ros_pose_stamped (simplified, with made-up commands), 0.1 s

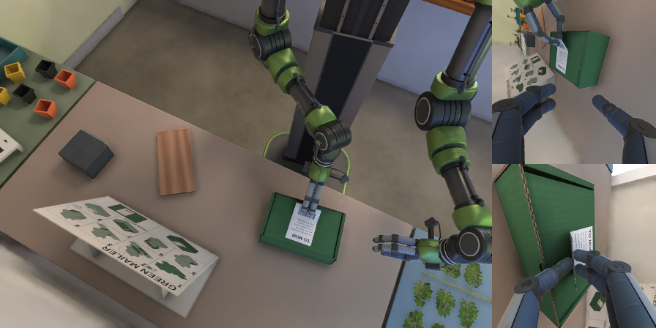R 448 8 964, 80 -1 -60, 60 -1 80, 0, tips 0 -8 145, 12 7 146, -12 7 147. L 524 215 1029, 5 -81 -58, -4 58 -82, 50, tips 0 34 145, 12 -33 147, -12 -33 146. Base. Camera 820 -75 1936, -42 -13 -90, -30 95 1
right_pose: {position: {x: 0.4479, y: 0.0080, z: 0.9636}, orientation: {x: 0.637, y: 0.628, z: 0.315, w: 0.317}}
right_gripper: {position: 0.0000}
right_thumb: {thumb_x: 0.0000, thumb_y: -0.0078, thumb_z: 0.1450}
right_index: {index_x: 0.0115, index_y: 0.0072, index_z: 0.1463}
right_middle: {middle_x: -0.0115, middle_y: 0.0067, middle_z: 0.1468}
left_pose: {position: {x: 0.5241, y: 0.2148, z: 1.0289}, orientation: {x: -0.030, y: 0.888, z: -0.459, w: 0.013}}
left_gripper: {position: 0.0497}
left_thumb: {thumb_x: 0.0000, thumb_y: 0.0341, thumb_z: 0.1453}
left_index: {index_x: 0.0115, index_y: -0.0328, index_z: 0.1467}
left_middle: {middle_x: -0.0115, middle_y: -0.0327, middle_z: 0.1464}
base: {forward: 0.0000, left: 0.0000, turn_left: 0.000}

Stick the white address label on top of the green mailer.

right_pose: {position: {x: 0.4500, y: 0.0076, z: 0.9662}, orientation: {x: 0.651, y: 0.625, z: 0.303, w: 0.305}}
right_thumb: {thumb_x: 0.0000, thumb_y: -0.0094, thumb_z: 0.1450}
right_index: {index_x: 0.0115, index_y: 0.0077, index_z: 0.1463}
right_middle: {middle_x: -0.0115, middle_y: 0.0073, middle_z: 0.1469}
left_pose: {position: {x: 0.5242, y: 0.2148, z: 1.0288}, orientation: {x: -0.030, y: 0.888, z: -0.459, w: 0.013}}
left_gripper: {position: 0.0501}
left_thumb: {thumb_x: 0.0000, thumb_y: 0.0344, thumb_z: 0.1453}
left_index: {index_x: 0.0115, index_y: -0.0321, index_z: 0.1468}
left_middle: {middle_x: -0.0115, middle_y: -0.0327, middle_z: 0.1462}
